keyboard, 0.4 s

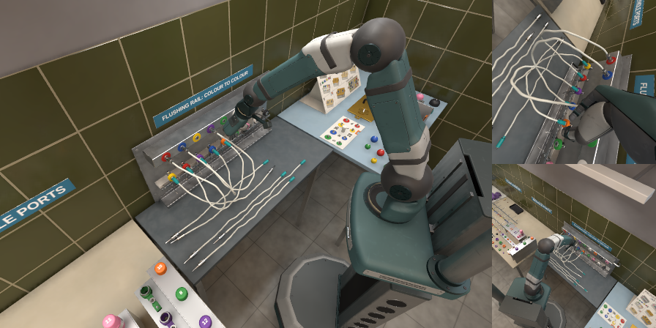R -20 685 751, 20 83 52, -89 38 -26, 7, tips 15 31 125, 15 62 126, 6 43 74. Base. Camera 983, 1 75 66, 100 -1 0

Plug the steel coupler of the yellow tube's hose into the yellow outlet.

> d47 f50 w12 k2 e14 j7 x1
